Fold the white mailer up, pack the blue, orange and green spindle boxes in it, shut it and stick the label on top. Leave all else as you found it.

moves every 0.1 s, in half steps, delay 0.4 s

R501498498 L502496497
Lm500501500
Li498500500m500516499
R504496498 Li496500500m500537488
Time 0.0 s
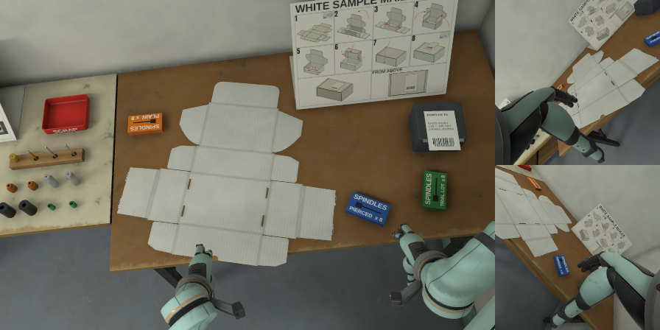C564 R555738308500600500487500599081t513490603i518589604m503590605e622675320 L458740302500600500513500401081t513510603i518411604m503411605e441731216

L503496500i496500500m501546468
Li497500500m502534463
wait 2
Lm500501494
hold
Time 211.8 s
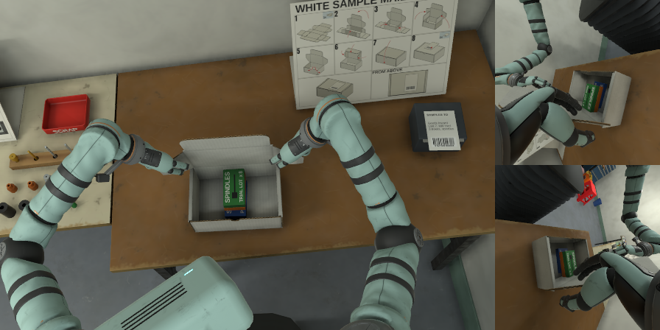C564 R502746372494593536411511456040t513513605i518565605m503565605e555741316 L431747368506593537405495530039t513487604i518435605m503435605e362724308

R497498490500530514500t502525491i500485495m500493497e489536475 L504498491500474486500t502479494i500514496m500507498
R497498490500530517500t502521493e483540473 L505498489502472484500t503471490i499519494m500510497
R495498489500530517500t500490503i500507502m500500501 L505498489502472484500t500505502i500495501m500499501
R494500488500530517500t500483505i500512504 L507500490500472483500t499514504m500498501
R494502488502530518500t501482504i500511503 L509500491500472483500t500517504i501487504
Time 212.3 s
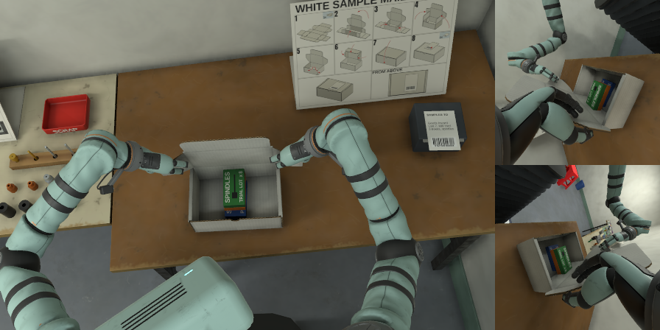C564 R502747369492593536403500477024t513521604i518557605m503559605e556748311 L432747367508593537401503513028t513481604i518441605m504440605e360727304

R491502489502530518500t502489501i500504501 L510500490502472484500t501511501i501495501
R491500489502530518500e468536465 L510500490502472484500i500499500e505534476
R491500489502530518500t503498500e463536462 L510500490503472482500t502503500
R491500489502528518500t503500500e464532464 L511500491504474483500t502500500
R490498490502516514500t503502500 L511500491503488490500t502497500i500501500m500501500
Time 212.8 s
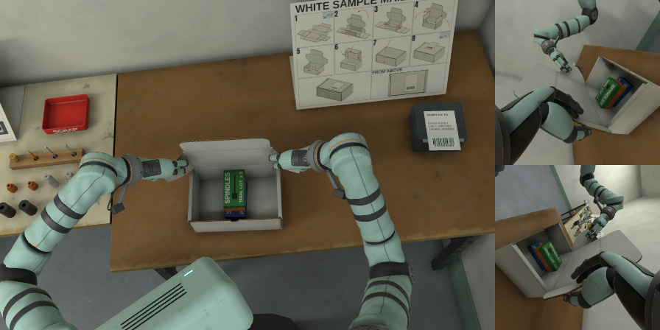C564 R500747367487591539402483506028t511518605i518558605m504559605e552758302 L433747365512591540403519486027t511481605i517442605m504441605e357733297

R488500489503502507500t502508499i500496499m500498499 L514500490503502495500t502488498i500505499m500503499
R487500491503492502500t502517497i500491498m500496498 L516500492504510498500t502480496i500510498m500505498
R486500492504484501500t502525494i500487496m500493497 L516500492503516502500t503474492i500513496m500507497
R487500494504476498500t502521494i499490497m500494498 L515498493504524508500t501501501i500495501m500498501
R489500495505468493500t500495502i500508502m500504502 L515498496505530511500t500510503m500495502
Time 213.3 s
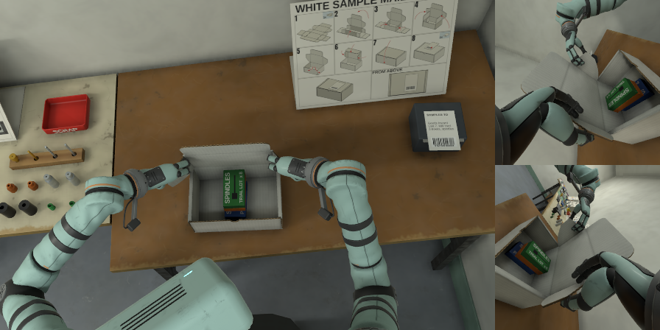C564 R497748365483588544410468529034t512512605i518559606m504559606e544767293 L436748363515588545412533466033t512486605i518441605m504441605e358742292

R488498496506466492500t500487503 L514498498504532512500t500514503
R492498497503478495500t500485503 L508498499501520508500t501509501
Rt500491501 L504498498500508503500
Rm500501500 Lt501501500
Lt500498500
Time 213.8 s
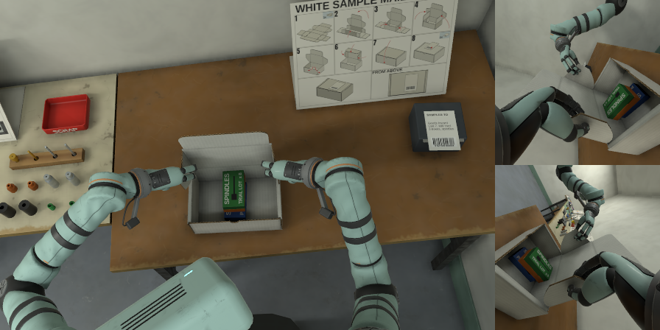C564 R493749363476587543406469511008t513530602i517549603m504553604e545765294 L440748362520587545406530484020t512476604i518444605m504443605e358740294

Rt501501500 Lt500496500
R500498497501496498500t501503500 L502498497500504503500t500495500
R497498498502490497500t502505500 L505498496501508506500t500494499
R492498497503480495500t502506500 L510498497501516508500t500494499
R490500497505472493500t501506500 L512498496503526510500t500494499
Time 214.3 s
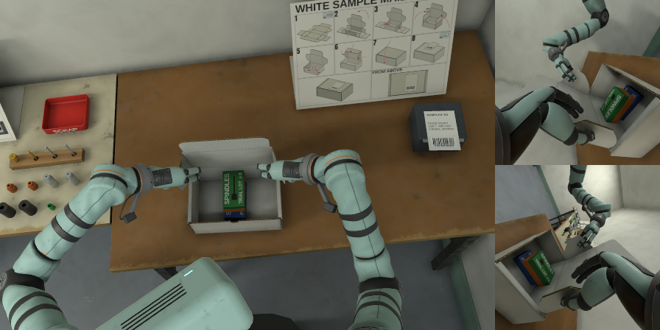C564 R492749363474587542404471501033t512513605i518558605m504559606e547764296 L441749362521588544404526493033t513486605i518441605m504441605e359738296

R492500497503478495500t501506499 L510498497501522508500t500494499
R497498498501490498500t500506499 L506496499502510504500t500494499
hold
hold
Rt500504499 Lt499495500
